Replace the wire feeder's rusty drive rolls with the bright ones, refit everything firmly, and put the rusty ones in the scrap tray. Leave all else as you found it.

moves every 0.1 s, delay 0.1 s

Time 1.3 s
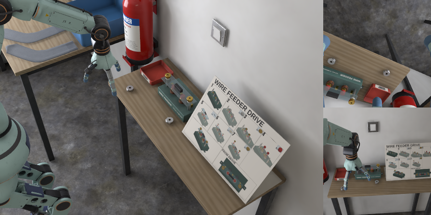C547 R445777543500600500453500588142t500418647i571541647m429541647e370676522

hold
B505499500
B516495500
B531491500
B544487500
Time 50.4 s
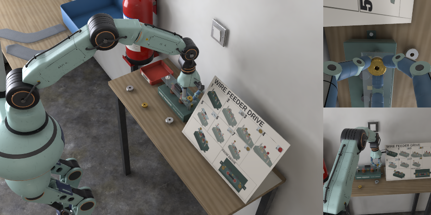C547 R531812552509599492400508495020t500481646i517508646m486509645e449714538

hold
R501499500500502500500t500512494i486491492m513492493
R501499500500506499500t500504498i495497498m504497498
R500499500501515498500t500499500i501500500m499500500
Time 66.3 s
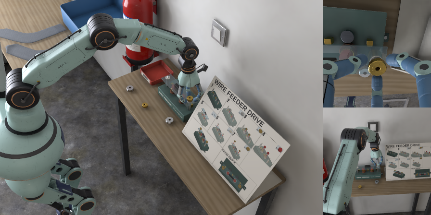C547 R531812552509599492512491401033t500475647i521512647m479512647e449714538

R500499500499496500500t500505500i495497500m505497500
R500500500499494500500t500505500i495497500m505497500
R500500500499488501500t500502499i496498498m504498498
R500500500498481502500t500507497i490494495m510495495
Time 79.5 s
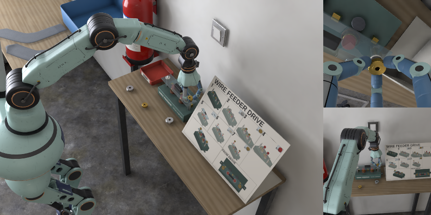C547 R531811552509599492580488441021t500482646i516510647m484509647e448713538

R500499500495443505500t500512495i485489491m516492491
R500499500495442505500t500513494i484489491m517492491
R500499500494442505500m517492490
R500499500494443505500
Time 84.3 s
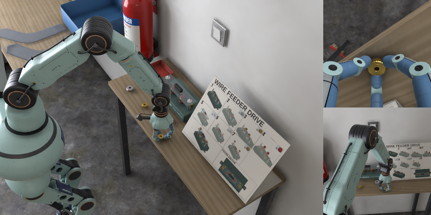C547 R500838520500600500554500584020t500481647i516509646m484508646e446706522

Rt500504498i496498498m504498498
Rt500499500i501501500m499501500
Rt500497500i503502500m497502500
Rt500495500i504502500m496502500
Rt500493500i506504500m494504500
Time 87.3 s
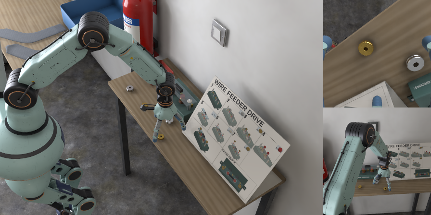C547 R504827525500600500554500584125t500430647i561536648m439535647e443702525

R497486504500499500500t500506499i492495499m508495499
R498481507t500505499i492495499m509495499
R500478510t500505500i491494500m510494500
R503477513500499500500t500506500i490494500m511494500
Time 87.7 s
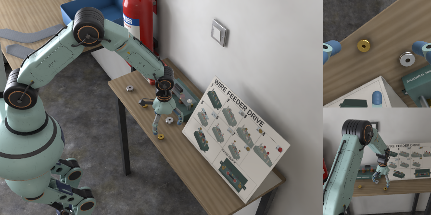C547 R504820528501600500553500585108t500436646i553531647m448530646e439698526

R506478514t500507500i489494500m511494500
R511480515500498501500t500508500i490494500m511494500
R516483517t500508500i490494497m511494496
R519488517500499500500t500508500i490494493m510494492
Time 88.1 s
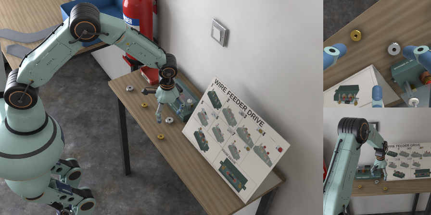C547 R508811535500600500551500586082t500445647i541523646m461523646e438697528

R521490518500499500500t500508500i490494490m512493487
R521493517500498500500t500509499i489494489m510494490
R523494517t500512494i490494493m510494494
R523495516500499500500t500512491i491495496m504497498
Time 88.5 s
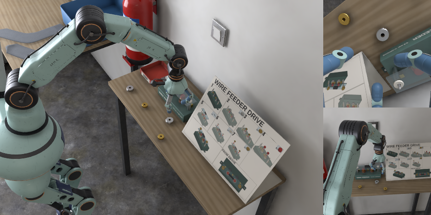C547 R518807542500600500549500587053t500457645i527515634m474515633e442703531

R523496517t500513488i498499498m505497499
R522498517500499499500t500511491i496498499
R521501515500499499500t500509495
R518504513t500506499
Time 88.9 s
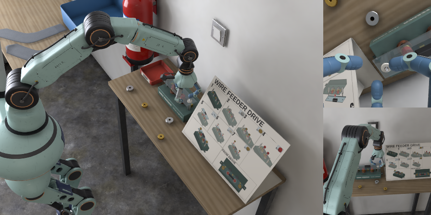C547 R527806549500600499548501588036t500472633i522513632m479512632e448711534

R514507510501499500500t500496503i498499499m503499499
R509510506t500500499i491495495m510495495
R504512503t500503499i500500501m499500500
R501510501i502501501m497501501
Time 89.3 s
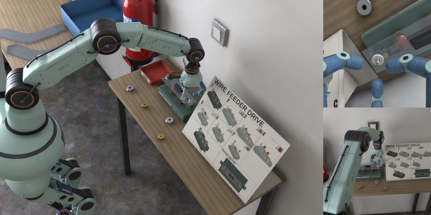C547 R531811552499600500547500588028t500474633i517510631m483510631e451717536

R501507500m495503503
R501504500i502501501
hold
hold
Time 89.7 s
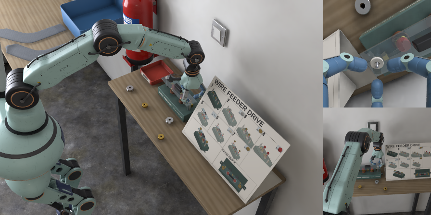C547 R532812552500600500547500588032t500476633i521512633m480512633e452718536

hold
R500506500
R500511500
R500512500
R500508500
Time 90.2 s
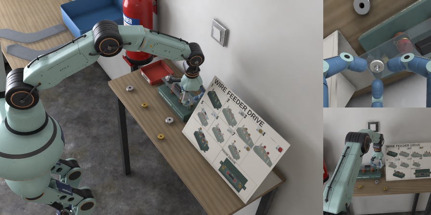C547 R532816552500600500547500588032t500476633i521512633m480512633e453720536

R500506500
R500505500
hold
hold
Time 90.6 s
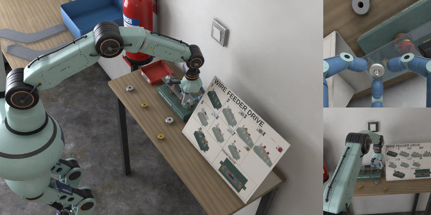C547 R532817552500600500547500588032t500476633i521512632m480512633e453721536

Rt500506500i496498500m504497500
hold
Ri496498500m504497500
Rt500503500i496498500m499501500
Rt500503500i496498500
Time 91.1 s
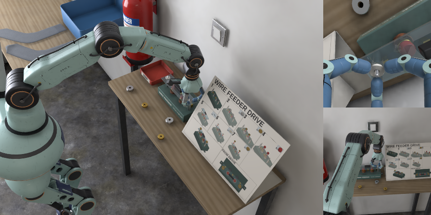C547 R532818552500600500547500588021t500482632i516509632m484509632e453721536

Rt500503500i496498500
Rt500499500i496498500
Rt500500499i499499499m503498499
Rt500502498i497498497m505497497
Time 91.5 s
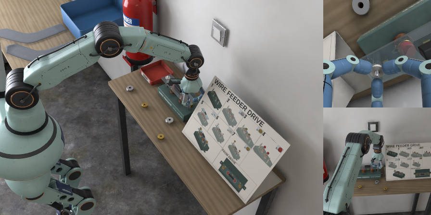C547 R531818552500600500547500588020t500483632i513508632m482511632e453721536

hold
R501500499i498498499m503498499
R501497499t500502500i499499500m501499501
R500494500i498498499m501499500
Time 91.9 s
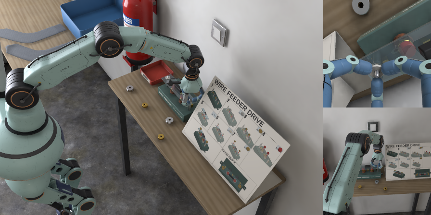C547 R532817552500600500547500588017t500484632i514508632m485509631e453721536

R500491500i497498498m502499499
R500490500m501499499
R500487499t500502499i497498499
R497483498m502499499
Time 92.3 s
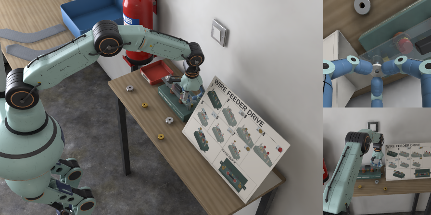C547 R532813552500600500547500588017t500484632i513508632m485508631e452718536

R488486493
R477494488
R467506482
R461517478i497498498
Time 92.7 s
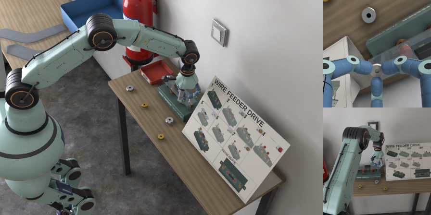C547 R523810547500600500547500588016t500484632i513508632m485508631e446708533

R459526478m503499499
R461531480t500503498i497497497
R465535482
R469538485m503498498
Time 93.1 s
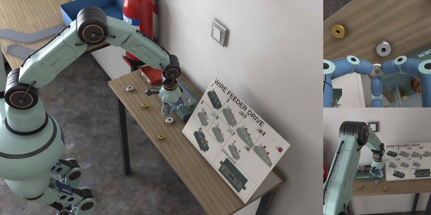C547 R506823538500600500547500588016t500484632i513507632m485508632e442702531

R476539489
R484536492
R492527496t500503499
R497518499
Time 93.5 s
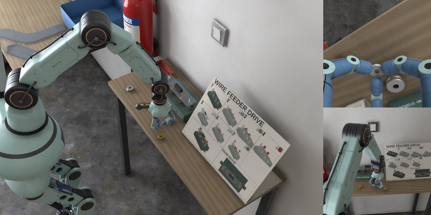C547 R498838534500600500547500588016t500484632i513507632m485508632e445706530

R499511500
R500507500t500502499i498499499m503499499
hold
hold
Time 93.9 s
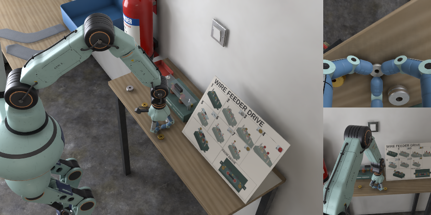C547 R498842534500600500547500588017t500484632i513507632m485508632e447708530

Rt500501499m502499498
Ri499500500m501500500
Rt500499500i501501500m499501500
Rt500497500i503502500m497502500
Rt500494500i505503500m495503500
Rt500493500i506504500m495503500
Rm497502501
hold
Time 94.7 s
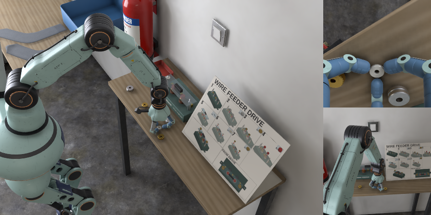C547 R498842535500600500547500588028t500478632i518511632m480511632e447709530

R500499500i502501501
R500491500
R500481501t500500501
R501471508500506500500
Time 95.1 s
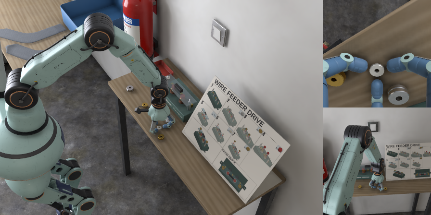C547 R498839535500600500547500588032t500476632i521512633m479512633e445706530

R503463517500512500500
R506463529500519500500
R508469540500523500500
R509474547500526500500
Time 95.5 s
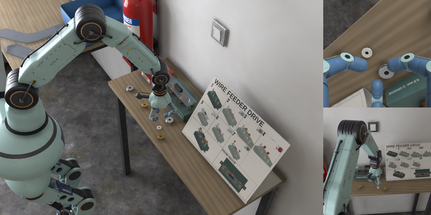C547 R500824544500600500565500576032t500476633i521512633m479512633e439700534

R509477550500529500500
R509479551500530500500
R509479551501530500500
R509480550501528500500
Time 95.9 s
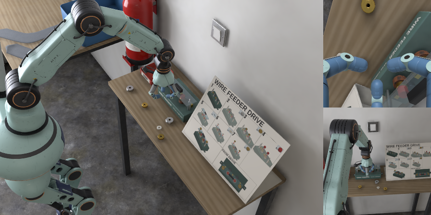C547 R504814566500600499591500542032t500476633i521512633m479512633e437701543

R509482550501525500500
R508490544500520500500
R507500535500514500500
R504509521501508499500
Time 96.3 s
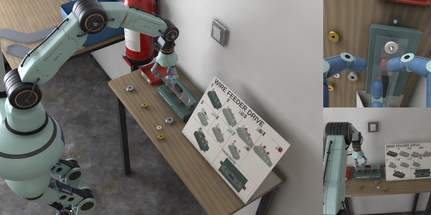C547 R507808586500600499600501509032t500476633i521512633m479512633e439707552

R502514508501504499500
R501510501
hold
hold
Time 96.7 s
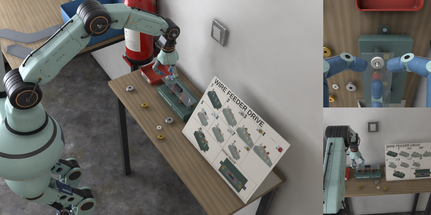C547 R508812590500600500600500503032t500476633i521512633m479512633e440710553

R500505499
R500511499
R500511500
R500508500
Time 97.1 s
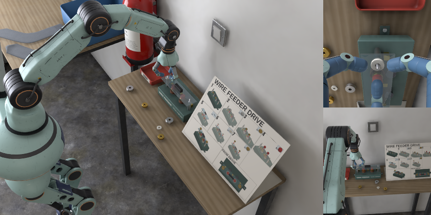C547 R508815589500600500600500503032t500476633i521512633m479512633e441711553

R500506500
R500504500
R500502500
R500501500
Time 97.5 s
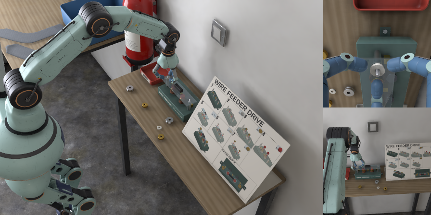C547 R508817589500600500600500503032t500477633i521512633m479512633e441712554

hold
Rt500499500
Rt500505500i496497500m504497500
hold
Ri496497500m505497500
Rt500503500i496498500m505498500
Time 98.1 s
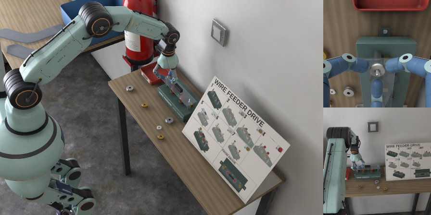C547 R508817589500600500600500503024t500481633i518510633m482510633e441712554

Rt500503500i496498500m505498500
Rt500503500i496498500m505498500
Rt500499500i499500500m501500500
Rt500501498i497498497m503498497
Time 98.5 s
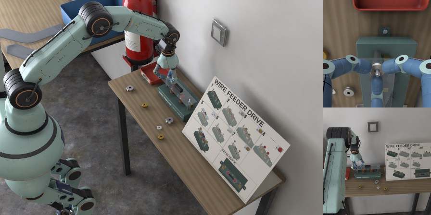C547 R508817589500600500600500503017t500483632i515508632m486508632e441712554

Rt500502497i495498496m504497496
R500497500t500503498
R500493500t500502499i496498498m504498498
R500491500
R499490500
R498487500500501500500
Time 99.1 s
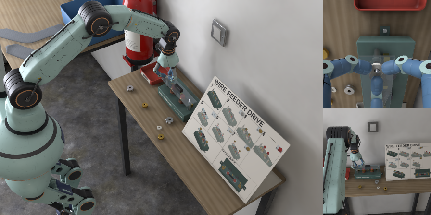C547 R508814589500600500600500503017t500483632i514508632m487508632e440710553

R494485501500503500500
R484492502500508500500
R472505503500513500500
R463517505500520500500
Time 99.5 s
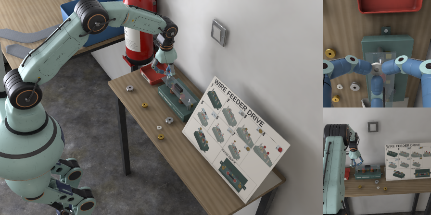C547 R503811590500600500600500495017t500483632i514508632m487508632e436705553

R458527506500527501500
R461536505500530501500
R466542504500530500500
R476543503500525500500
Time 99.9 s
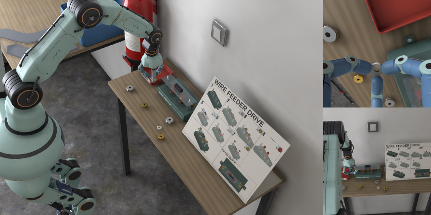C547 R486824592500600500590500456016t500483632i514508632m487508632e432704556

R487540502501519500500
R494531501501511500500
R498520500
R500512500
